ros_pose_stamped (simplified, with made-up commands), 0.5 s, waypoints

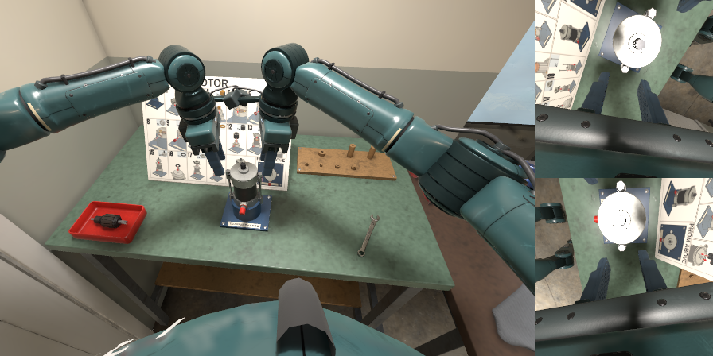R 511 54 1030, -4 15 -99, 98 20 -1, 40. L 505 158 1027, 3 -15 -99, -98 -19 0, 40. Base. Head 6 46. Camera 110 8 1398, 69 7 -72, 11 -99 0
right_pose: {position: {x: 0.5115, y: 0.0536, z: 1.0303}, orientation: {x: -0.631, y: -0.772, z: -0.045, w: 0.062}}
right_gripper: {position: 0.0401}
left_pose: {position: {x: 0.5049, y: 0.1577, z: 1.0274}, orientation: {x: 0.770, y: -0.633, z: 0.059, w: 0.049}}
left_gripper: {position: 0.0404}
base: {forward: 0.0000, left: 0.0000, turn_left: 0.000}
head: {pan: 0.106, tilt: 0.799}

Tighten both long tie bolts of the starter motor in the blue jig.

right_pose: {position: {x: 0.5126, y: 0.0577, z: 1.0170}, orientation: {x: -0.550, y: -0.831, z: -0.039, w: 0.065}}
right_gripper: {position: 0.0151}
left_pose: {position: {x: 0.5040, y: 0.1535, z: 1.0173}, orientation: {x: 0.832, y: -0.549, z: 0.064, w: 0.042}}
left_gripper: {position: 0.0154}
base: {forward: -0.0003, left: -0.0002, turn_left: 0.000}
head: {pan: 0.105, tilt: 0.796}
